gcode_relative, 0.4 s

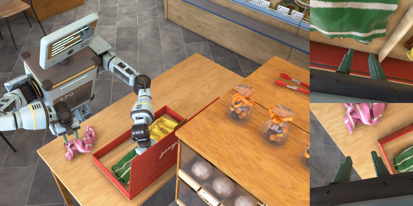R 369 -183 221, -1 0 -100, 26 97 0, 44. L 685 87 73, 40 0 -92, 0 100 0, 34. Base. Camera 1414 -526 1433, -54 48 -69, 68 74 -2

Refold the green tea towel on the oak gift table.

T2 G91 G1 X3.9 Y-5.4 Z-25.6
